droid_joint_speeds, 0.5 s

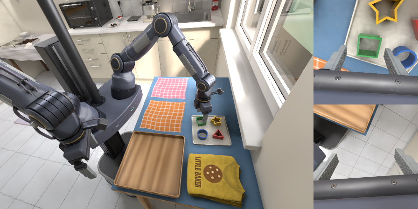R joints -31 -4 -36 117 -24 66 -40, 329 -300 279, 0 0 -100, 71 -70 0, 110. L joints -3 53 -8 84 -20 45 52, 545 204 64, -1 0 -100, 62 -78 0, 72. Torso joints 523. Base. Camera 679 -377 716, -43 59 -68, 86 49 -12

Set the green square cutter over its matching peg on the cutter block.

[0.00, 0.00, 0.00, 0.00, 0.00, 0.00, 0.00, 0.00, 0.01, 0.09, 0.00, -0.03, -0.01, -0.05, -0.02, 0.37, 0.000, 0.000, 0.000, 0.000]
